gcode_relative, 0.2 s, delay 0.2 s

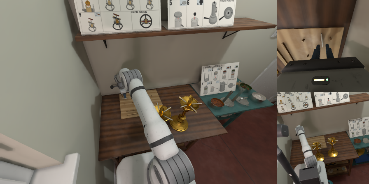R 736 125 48, 0 -12 -99, 100 5 -1, 19. Base. Camera 4 134 823, 69 -14 -71, -19 -98 0

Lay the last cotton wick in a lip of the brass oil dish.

G91 G1 X0.3 Y-0.4 Z-5.1
